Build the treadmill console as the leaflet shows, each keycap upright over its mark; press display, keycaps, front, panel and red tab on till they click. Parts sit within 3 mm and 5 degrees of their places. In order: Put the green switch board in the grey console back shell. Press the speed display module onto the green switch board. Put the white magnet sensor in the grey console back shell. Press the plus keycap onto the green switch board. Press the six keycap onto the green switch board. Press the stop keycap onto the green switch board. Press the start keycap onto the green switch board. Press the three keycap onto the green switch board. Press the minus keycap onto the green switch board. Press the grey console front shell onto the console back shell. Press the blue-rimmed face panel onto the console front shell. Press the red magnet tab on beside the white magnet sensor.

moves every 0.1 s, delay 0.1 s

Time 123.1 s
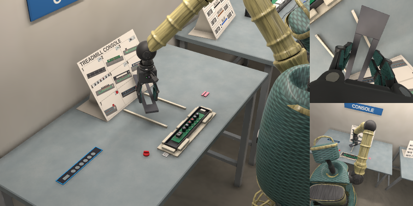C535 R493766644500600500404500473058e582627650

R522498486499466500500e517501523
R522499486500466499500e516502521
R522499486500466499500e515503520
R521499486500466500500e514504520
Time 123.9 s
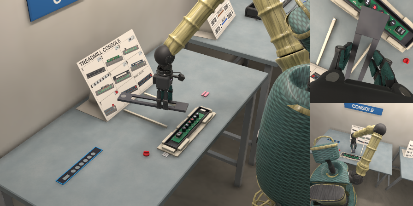C535 R512765632500600501477501403058e596629669

R522501486499466499500
R522502487500467499500e508510520
R521503487500467500500e507512520
R522505486499466500500
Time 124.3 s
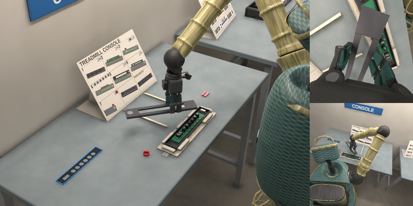C535 R522765626501600501529501404058e600632677

R522508486499468500500
R521510487499471500500
R519512488500476500500e497510510
R516514490500482500500
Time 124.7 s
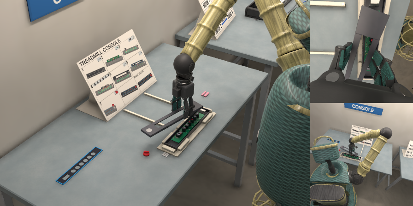C535 R531769620500600500571500429058e602637683

R513515492499488499500
R509514494499493499500
R505511496
R502508498
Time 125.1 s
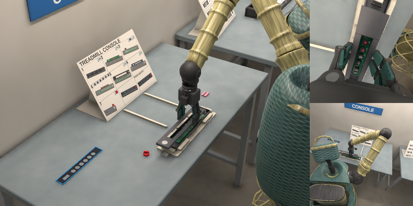C535 R537775617501600500584500445058e599640684

R501505499
R500502500
R500500500500499501500
hold
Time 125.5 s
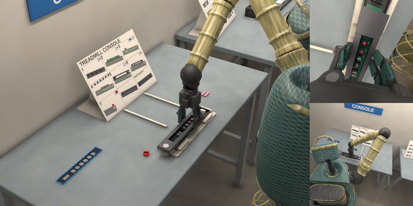C535 R537778616501600500584499445058e597640684

R500500499500500500500
hold
hold
R500500500500501500500
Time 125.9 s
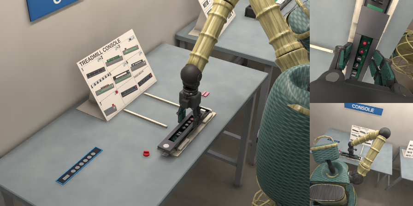C535 R537778616500600500584500446058e597640683

R499501500
R499503499
R500504499
R500504500
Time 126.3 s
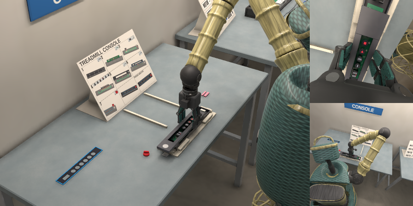C535 R537779616500600500584500445058e596640683

R500504500
R500506500
R500507500
R500509500
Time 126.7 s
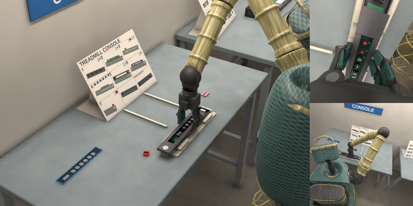C535 R537779616501600502584500445059e594640681

R500510500e497508505
R500512500
R500514500
R500515500
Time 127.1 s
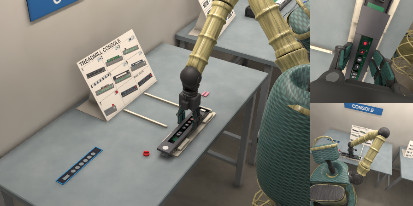C535 R537780616500600501584500445058e595641682

R500515500
hold
R500510500
R500504500
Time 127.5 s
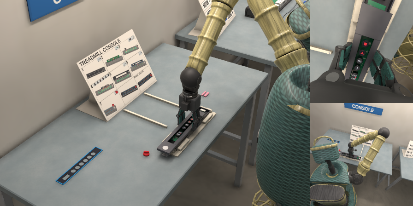C535 R537781616500600500584500445058e594642683

R500499500
R500498500
hold
hold
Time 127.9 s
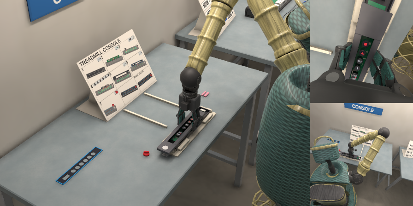C535 R537781616500600500584500445058e594641682

R500499500
hold
hold
R500504499
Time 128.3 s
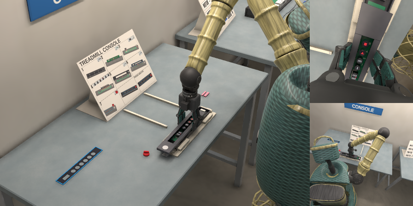C535 R537781616500600500584500445058e594641682

R500508499
R500510500
R500513500e491506500
R500514500e490507500
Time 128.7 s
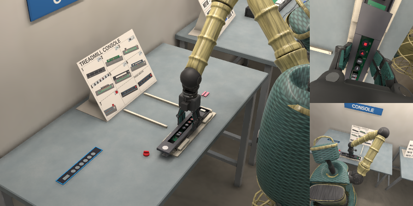C535 R537781616500600500584500445058e594641682

hold
hold
hold
hold
R500507500
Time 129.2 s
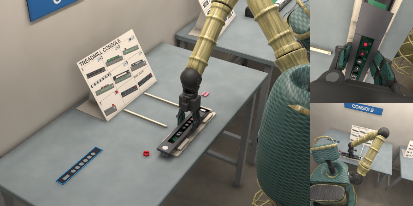C535 R537782616500600500584500445058e593642683

R500503500
R500499500
R500496500
R500495500
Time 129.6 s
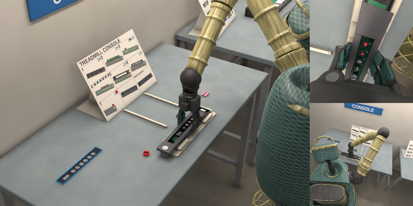C535 R537782616500600500584500445058e594642683

hold
hold
R500500500
hold
R500498500
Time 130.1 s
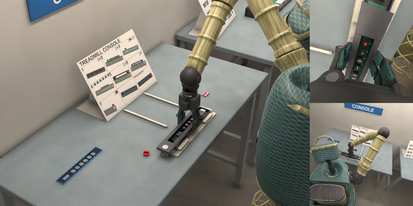C535 R537781616500600500584500445058e594641683

R500497500
R500496499
R500495499
R500493500
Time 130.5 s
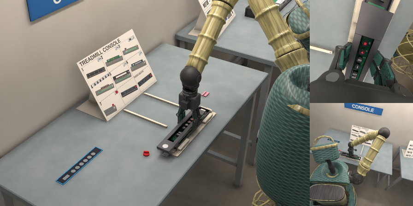C535 R537780616500600500584500445058e595641683

R500493500
hold
R500500499
hold
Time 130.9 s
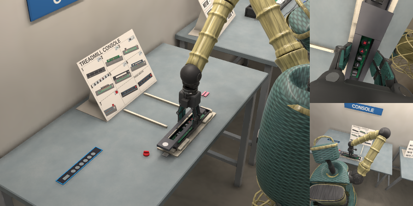C535 R537777616500600500584500445058e597640683

R500500500
hold
hold
hold
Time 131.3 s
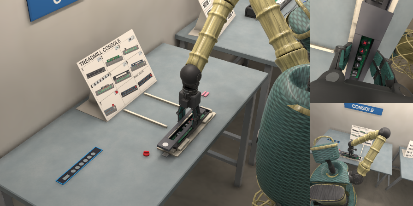C535 R537778616500600500584500445058e597640683

R501500501
R502500502
R503500504
R504500506e507503508
R505500508
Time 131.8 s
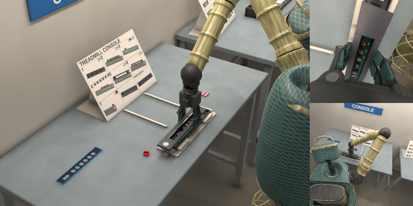C535 R538778617500600500584500445058e598640684

R506501509
R507501509
R507500510
R506500510500500501500
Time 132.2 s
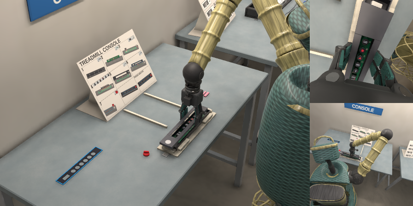C535 R540778621500600500584500445058e602641687

R506500510
R506500509
R505500507e508504508
R503500504
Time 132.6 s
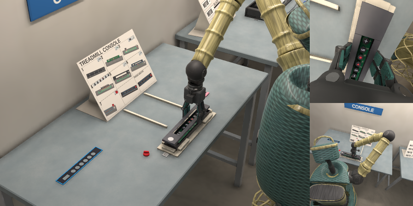C535 R543778626499600500584500445058e607641690

R502501503
R501502501
R500503500
R500504500
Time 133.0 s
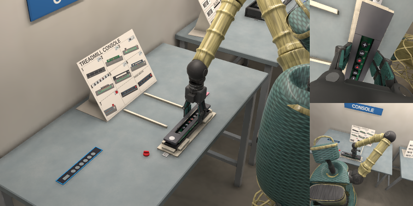C535 R544779627500600500584500445058e608642692

R500504500
R500504499
R500504499
R500504500
